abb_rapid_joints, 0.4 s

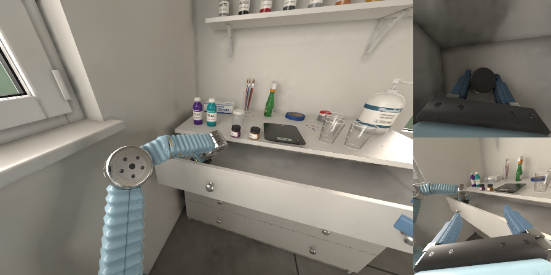R joints -11 -38 -30 122 50 60 87, 341 -291 935, 69 72 -7, 72 -69 3, 94. L joints 5 29 29 89 112 -86 108, 575 268 728, 20 55 -81, 94 -34 0, 50. Torso joints 248. Camera 59 28 1181, 84 28 -46, 32 -95 0
T_ROB_R: MoveAbsJ [-10.6,-37.6,-30.2,122.2,50.2,60.2,86.5], vmax, fine, tool0;
T_ROB_R: g_MoveTo 94.0;
T_ROB_L: MoveAbsJ [4.9,28.8,28.9,89.0,111.8,-86.3,108.5], vmax, fine, tool0;
T_ROB_L: g_MoveTo 49.7;
Set_torso [248.2];

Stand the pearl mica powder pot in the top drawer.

T_ROB_L: MoveAbsJ [4.6,29.5,28.5,88.2,111.9,-86.8,109.1], vmax, fine, tool0;
T_ROB_L: g_MoveTo 39.9;
